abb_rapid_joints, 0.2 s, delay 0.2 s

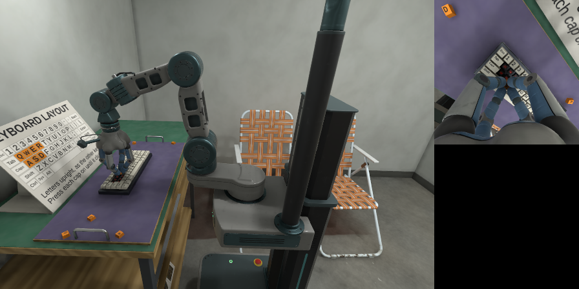R joints 7 -5 1 117 0 61 89, 536 -24 78, 0 0 -100, 1 -100 0, 10, tips 0 -15 157, 15 0 157, 0 15 157, -14 0 157. Torso joints 532. Base. Camera 161 675 529, 1 -90 -43, -100 -2 2
MoveAbsJ [6.6,-5.3,1.3,117.2,-0.3,61.4,88.6], vmax, fine, tool0;
g_MoveTo 10.2;
Set_thumb [0.0,-14.7,157.5];
Set_index [15.2,0.0,157.3];
Set_middle [0.0,14.5,157.4];
Set_ring [-14.2,0.0,157.1];
Set_torso [531.5];
Set_base [0.0,0.0,0.0];

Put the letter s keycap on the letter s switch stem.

MoveAbsJ [6.4,-5.3,2.1,119.2,-0.3,58.6,88.6], vmax, fine, tool0;
g_MoveTo 0.0;
Set_thumb [0.0,-11.2,155.5];
Set_index [10.7,0.0,155.1];
Set_middle [0.0,10.3,155.5];
Set_ring [-10.9,0.0,155.8];
Set_base [0.1,0.0,0.0];
